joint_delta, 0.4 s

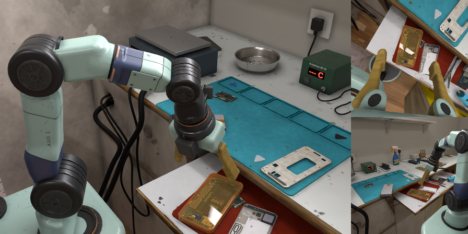R joints 33 -6 114 19 60 -61, 313 -85 829, 34 12 -93, 34 -94 0, 100. Torso joints 492. Camera -74 -507 1283, 51 68 -52, 80 -60 -1

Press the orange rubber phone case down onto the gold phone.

done
